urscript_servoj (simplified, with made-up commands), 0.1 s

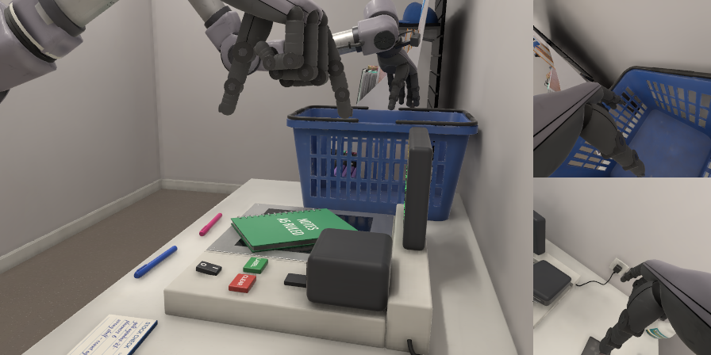R joints 7 27 121 23 -88 14, 487 -366 284, 0 0 -100, 100 0 0, 71, tips 15 -12 123, 26 104 125, 5 43 79, -11 40 71, -27 36 66. L joints 30 7 74 -26 -85 61, 591 425 218, 1 0 -100, -41 -91 -1, 96, tips 15 12 123, 26 -105 124, 5 -106 125, -16 -106 122, -40 -102 103. Torso joints 741. Base. Camera 601 -830 329, -27 93 -24, 96 27 0
right: servoj([0.1225, 0.4753, 2.1121, 0.4069, -1.5396, 0.2366])
right: rq_move(67)
right: set_thumb([0.015, -0.012, 0.123])
right: set_index([0.026, 0.104, 0.125])
right: set_middle([0.005, 0.043, 0.079])
right: set_ring([-0.011, 0.040, 0.071])
right: set_little([-0.027, 0.036, 0.066])
left: servoj([0.5194, 0.1305, 1.2842, -0.4562, -1.4869, 1.0628])
left: rq_move(0)
left: set_thumb([0.015, 0.012, 0.123])
left: set_index([0.026, -0.105, 0.124])
left: set_middle([0.005, -0.106, 0.125])
left: set_ring([-0.016, -0.106, 0.122])
left: set_little([-0.040, -0.102, 0.103])
set_torso([0.741])
set_base([0.000, 0.000, 0.0000])

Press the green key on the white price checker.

right: set_index([0.026, 0.103, 0.126])
right: set_middle([0.005, 0.043, 0.074])
right: set_ring([-0.011, 0.040, 0.066])
right: set_little([-0.027, 0.037, 0.060])
